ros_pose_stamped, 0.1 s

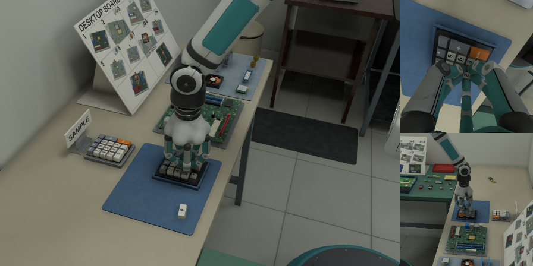R 565 222 52, 0 0 -100, -91 41 0, 14, tips 0 -15 146, 15 -5 146, 9 12 146, -9 12 146, -14 -5 146. Camera 206 845 749, 36 -68 -64, -87 -49 3
pose: {position: {x: 0.5651, y: 0.2220, z: 0.0521}, orientation: {x: 0.544, y: -0.839, z: 0.002, w: 0.001}}
gripper: {position: 0.0140}
thumb: {thumb_x: 0.0000, thumb_y: -0.0148, thumb_z: 0.1458}
index: {index_x: 0.0149, index_y: -0.0051, index_z: 0.1458}
middle: {middle_x: 0.0093, middle_y: 0.0125, middle_z: 0.1462}
ring: {ring_x: -0.0086, ring_y: 0.0118, ring_z: 0.1459}
little: {little_x: -0.0141, little_y: -0.0048, little_z: 0.1460}

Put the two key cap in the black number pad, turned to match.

pose: {position: {x: 0.5650, y: 0.2223, z: 0.0490}, orientation: {x: 0.543, y: -0.840, z: 0.002, w: 0.001}}
gripper: {position: 0.0000}
thumb: {thumb_x: 0.0000, thumb_y: -0.0122, thumb_z: 0.1444}
index: {index_x: 0.0138, index_y: -0.0049, index_z: 0.1448}
middle: {middle_x: 0.0066, middle_y: 0.0091, middle_z: 0.1449}
ring: {ring_x: -0.0078, ring_y: 0.0107, ring_z: 0.1448}
little: {little_x: -0.0112, little_y: -0.0039, little_z: 0.1449}
